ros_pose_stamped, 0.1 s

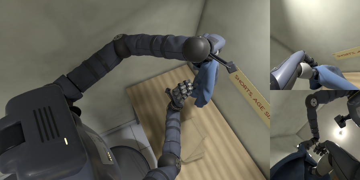R 576 26 1209, 70 -22 68, -65 20 73, 52, tips 15 13 124, 21 80 125, 4 80 125, -12 81 122, -27 83 109. L 645 30 1341, 21 5 -98, -95 -22 -22, 0, tips 14 -38 125, 22 -51 126, 6 -52 127, -13 -47 122, -27 -49 109. Base. Camera 204 -183 1916, 19 42 -89, 82 -56 -9
right_pose: {position: {x: 0.5755, y: 0.0259, z: 1.2088}, orientation: {x: 0.321, y: 0.237, z: 0.545, w: 0.738}}
right_gripper: {position: 0.0518}
right_thumb: {thumb_x: 0.0149, thumb_y: 0.0134, thumb_z: 0.1242}
right_index: {index_x: 0.0210, index_y: 0.0800, index_z: 0.1250}
right_middle: {middle_x: 0.0041, middle_y: 0.0803, middle_z: 0.1252}
right_ring: {ring_x: -0.0124, ring_y: 0.0808, ring_z: 0.1217}
right_little: {little_x: -0.0272, little_y: 0.0827, little_z: 0.1089}
left_pose: {position: {x: 0.6449, y: 0.0297, z: 1.3415}, orientation: {x: -0.778, y: 0.619, z: -0.068, w: 0.085}}
left_gripper: {position: 0.0000}
left_thumb: {thumb_x: 0.0138, thumb_y: -0.0384, thumb_z: 0.1250}
left_index: {index_x: 0.0219, index_y: -0.0514, index_z: 0.1260}
left_middle: {middle_x: 0.0056, middle_y: -0.0521, middle_z: 0.1268}
left_ring: {ring_x: -0.0126, ring_y: -0.0471, ring_z: 0.1216}
left_little: {little_x: -0.0272, little_y: -0.0490, little_z: 0.1093}
base: {forward: 0.0000, left: 0.0000, turn_left: 0.000}

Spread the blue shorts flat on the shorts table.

right_pose: {position: {x: 0.5915, y: 0.0222, z: 1.2236}, orientation: {x: 0.322, y: 0.237, z: 0.543, w: 0.739}}
right_gripper: {position: 0.0525}
right_thumb: {thumb_x: 0.0151, thumb_y: 0.0131, thumb_z: 0.1242}
right_middle: {middle_x: 0.0041, middle_y: 0.0805, middle_z: 0.1252}
right_ring: {ring_x: -0.0125, ring_y: 0.0806, ring_z: 0.1217}
right_little: {little_x: -0.0273, little_y: 0.0835, little_z: 0.1089}
left_pose: {position: {x: 0.6447, y: 0.0296, z: 1.3424}, orientation: {x: -0.778, y: 0.619, z: -0.068, w: 0.085}}
left_thumb: {thumb_x: 0.0197, thumb_y: -0.0767, thumb_z: 0.1048}
left_index: {index_x: 0.0190, index_y: -0.0282, index_z: 0.1152}
left_middle: {middle_x: 0.0050, middle_y: -0.0393, middle_z: 0.1200}
left_ring: {ring_x: -0.0124, ring_y: -0.0469, ring_z: 0.1211}
left_little: {little_x: -0.0270, little_y: -0.0495, little_z: 0.1093}
